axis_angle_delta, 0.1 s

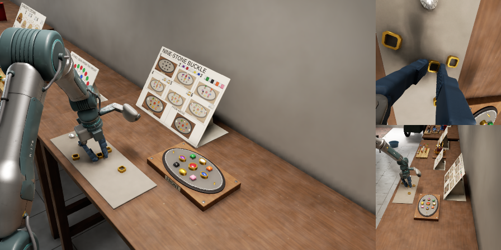R 558 321 20, 19 -7 -98, 91 -37 20, 23. Base. Camera -77 -452 785, 71 46 -54, 58 -81 7

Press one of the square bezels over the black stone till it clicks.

position: 0.1 -0.1 1.3; rotation: -0.18 -0.98 0.10 0.1; gripper: 1.2
base: 0.0 0.0 0.0
